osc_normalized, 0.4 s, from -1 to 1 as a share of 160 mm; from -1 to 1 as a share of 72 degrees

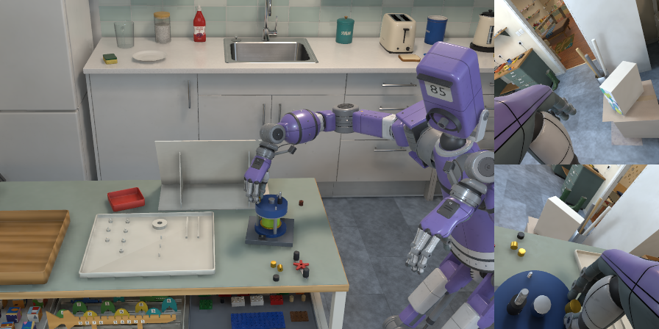R 552 -337 142, 0 0 -100, 74 67 0, 17, tips 15 31 124, 23 63 125, 6 63 125, -10 41 66. L 362 385 397, 0 0 -100, -94 -34 0, 96, tips 15 12 123, 21 -106 124, 4 -106 125, -13 -107 122. Base. Camera 1018 1305 1169, -22 -86 -47, -97 24 2

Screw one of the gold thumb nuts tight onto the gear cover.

[-0.002, 0.000, -0.001, 0.000, 0.001, -0.126, 0.77, 0.000, -0.005, 0.001, 0.000, -0.018, 0.001, 0.003, -0.016, 0.004, 0.000, 0.000, 0.000, 0.000, 0.000, 0.000, 0.000, 0.000, 0.000, -1.00, 0.000, 0.000, 0.000, 0.000, 0.000, 0.000, 0.000, 0.000, 0.000, 0.000, 0.000, 0.000, 0.000, 0.000, 0.000]
